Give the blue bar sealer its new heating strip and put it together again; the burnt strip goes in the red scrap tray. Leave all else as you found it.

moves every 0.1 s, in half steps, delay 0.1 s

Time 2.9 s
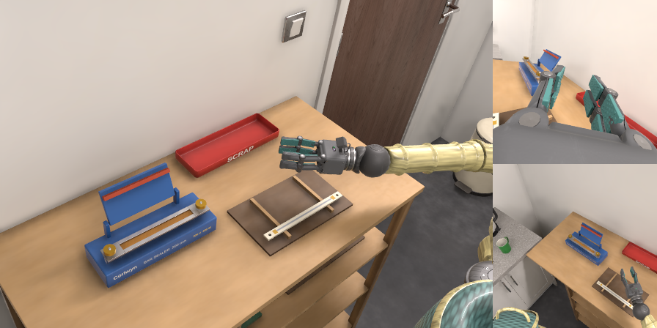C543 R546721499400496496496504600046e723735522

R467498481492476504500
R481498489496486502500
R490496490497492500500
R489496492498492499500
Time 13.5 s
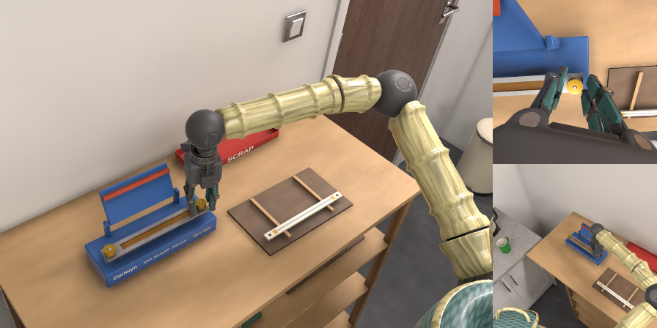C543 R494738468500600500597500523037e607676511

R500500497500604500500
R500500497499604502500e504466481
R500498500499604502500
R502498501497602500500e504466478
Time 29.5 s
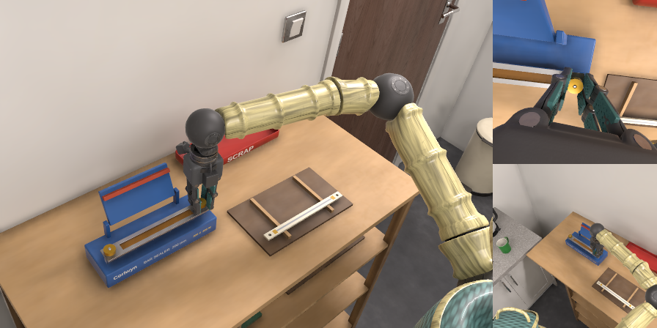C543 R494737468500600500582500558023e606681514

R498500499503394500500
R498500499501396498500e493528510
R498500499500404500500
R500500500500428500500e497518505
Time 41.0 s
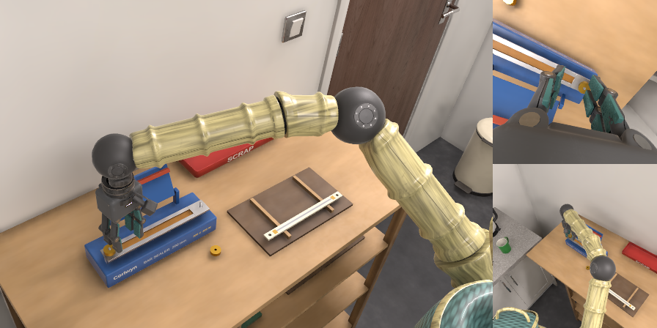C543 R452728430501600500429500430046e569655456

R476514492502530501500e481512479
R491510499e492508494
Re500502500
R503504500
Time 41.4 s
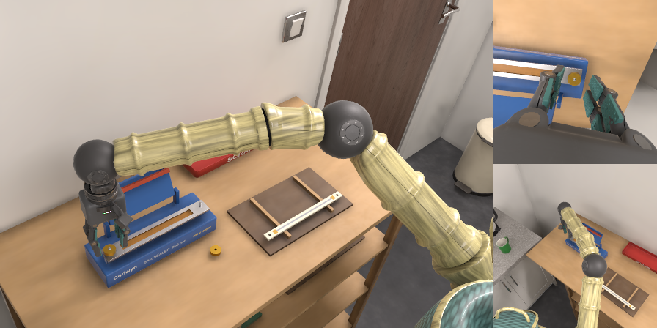C543 R446730428500600500413500451046e563658450

hold
hold
hold
hold
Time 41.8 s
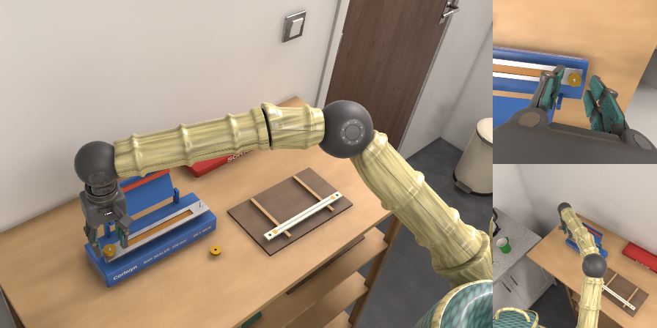C543 R446731428500600500413500450046e564658450

R500502500499512502496
R497506500499526502500
R500508500500538500500
R500508500500544500500
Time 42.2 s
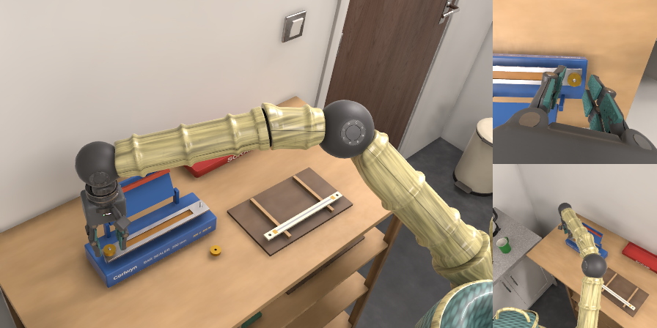C543 R446732429500600500408500462042e564657449

R500510500500544500500
R499512502500536500500
R500516500500524500500
R500518500500512500500e498506506
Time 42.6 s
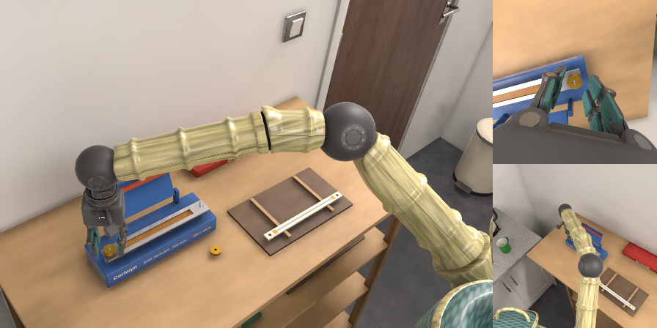C543 R446735429500600500400500490042e563656445

R500518500e499508509
R500516500500502500500
R501510498
R501502498500500500474
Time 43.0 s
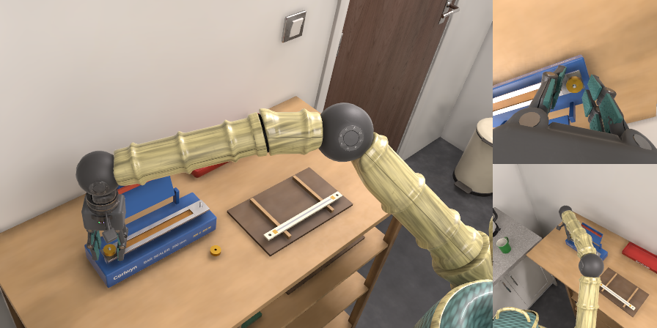C543 R446738429500600500400500494042e563657446

hold
hold
hold
hold
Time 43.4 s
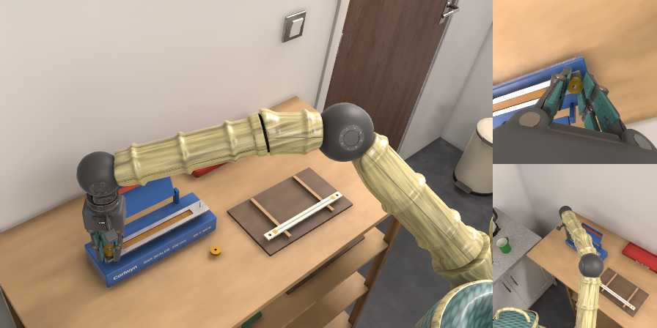C543 R446738429500600500400500494023e563657446

hold
R500500500500484500500
R500500500500464500504
R500500500500432500500
R500500500500406500500e498524538
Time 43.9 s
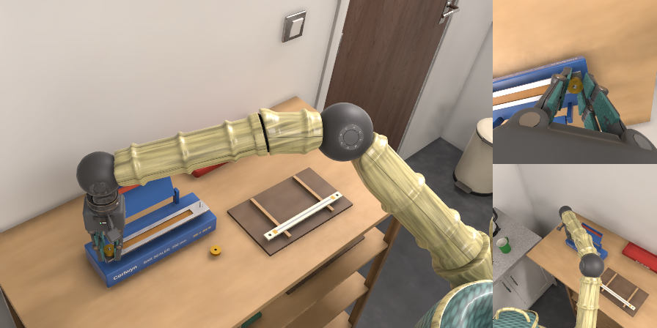C543 R446738429500600500402500482023e563658447

R500500500500394500500
R498500499500392500500e496530539
R498500499503392500500
R498500499503392500500e495530534
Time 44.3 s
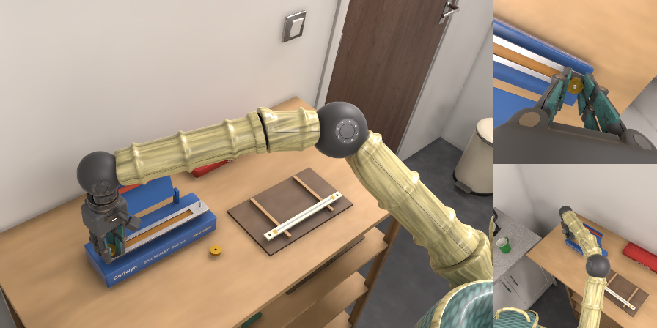C543 R446738429500600500440500420023e562663455

R500500500500390500500
R500500500500392500500
R500500500500392500500e494532525
R500500500500392500500
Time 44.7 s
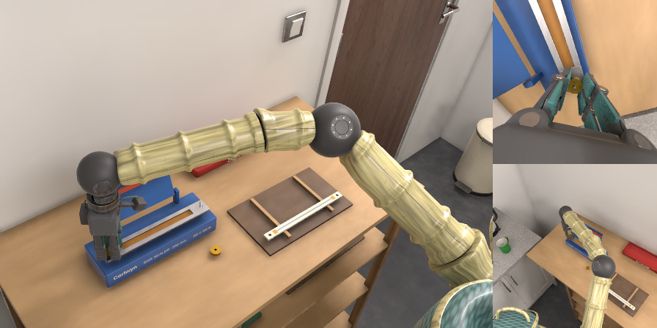C543 R446738429500600500517500401023e561668461

R500500500500392500500e492532524
R498500499502390501500
R500500500502390501500e492530521
R500500500502392501500
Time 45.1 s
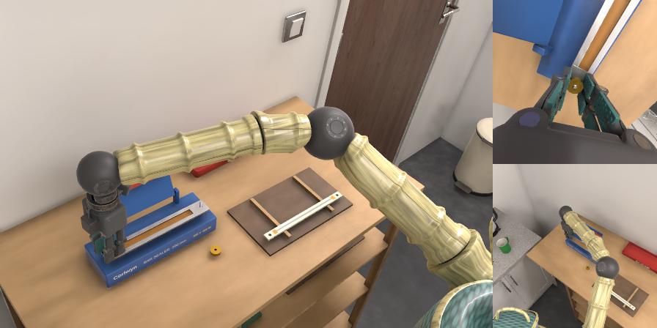C543 R446738429500600500583500444023e560675467

R500500500502392501500e493528517
R500500500502392501500
R500500500502392501500e492526514
R500500500502390501500
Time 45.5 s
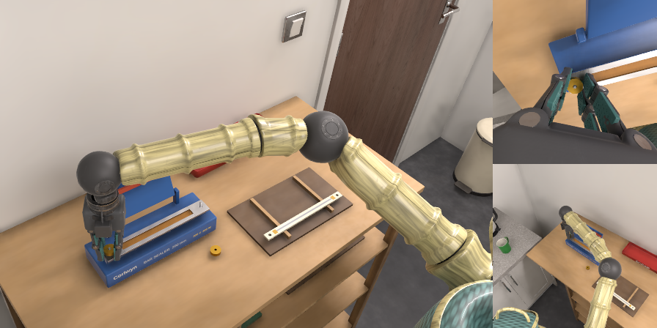C543 R446738429500600500598500521023e559681470

R500500500500394500500e493524510
R500500500501398498500
R500500500503396500500e494522508
R500500500502398501500
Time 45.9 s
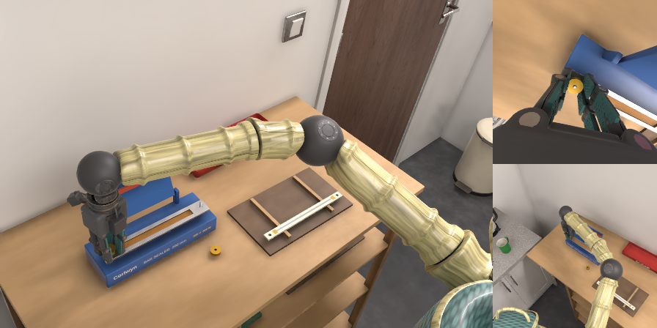C543 R446738429500600500554500584023e558686472

R500500500500418500500
R500500500500446500500e493514503
R500500500500472500500
hold
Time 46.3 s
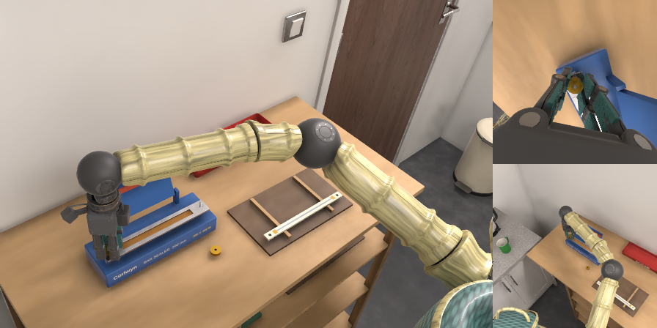C543 R446738429500600500497500600023e557689474

hold
R500500500500516500513
R500500500500536500500
R498500499500566500500e502488494
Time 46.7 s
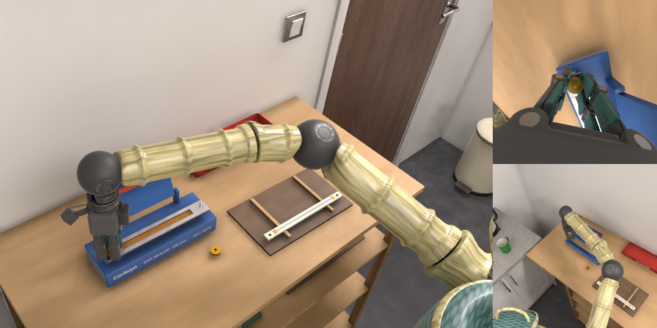C543 R446738429500600500497500600024e557689474

R500498497500592500500
R501500498500602500500e504480491
R501498498500604500500
R500498500499606502500e504478491
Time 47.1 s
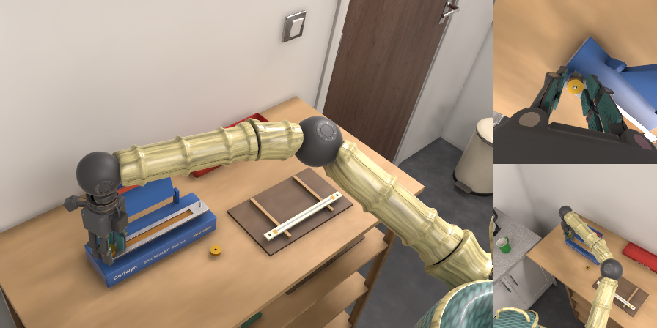C543 R446738429500600500554500584036e558686472

R500498500499604502500
R501500498497604500500e504480491
R500498500498606499500
R500500500500606500500e503476485
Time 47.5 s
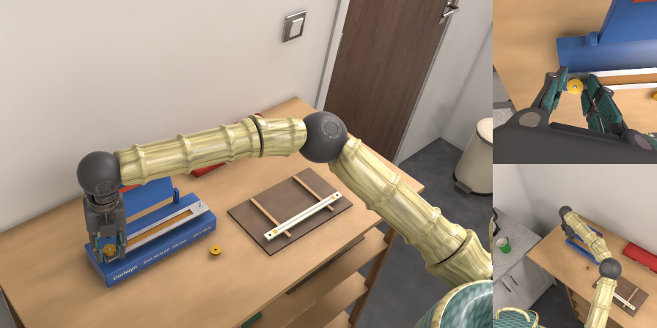C543 R446738429500600500598500522036e559681470

R501498498500608500500
R501500498499610502500e504474484
R500498500500610500500
R500500500500610500500e504474481
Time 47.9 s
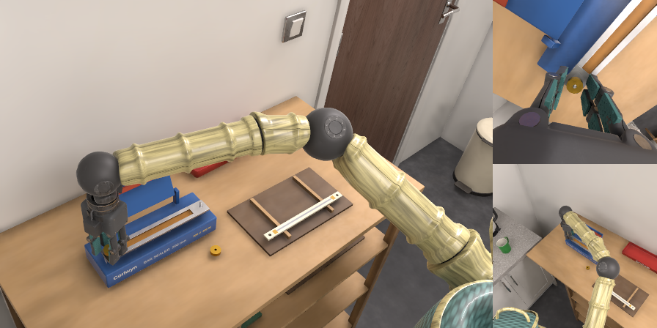C543 R446738428500600500584500445036e560675467

R500498500499610502500
R500500500497610500500
R500498500498610499500e504474474
R500498500500610500500
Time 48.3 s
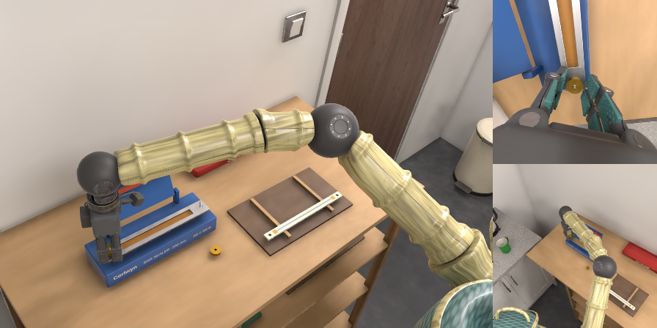C543 R446738429500600500517500401036e561669462

R500500500500610500500e505474472
R501498498499610502500
R500500500499610502500
R500498500500608500500e503476465
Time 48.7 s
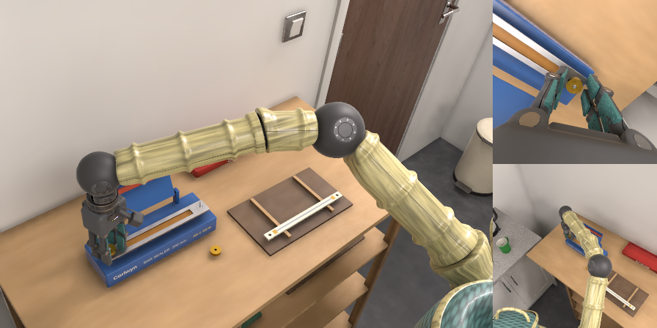C543 R446738429500600500439500421036e562663455

R501498498498610499500
R500500500498610499500
R500500500500610500500e502476457
R500500497500592500500
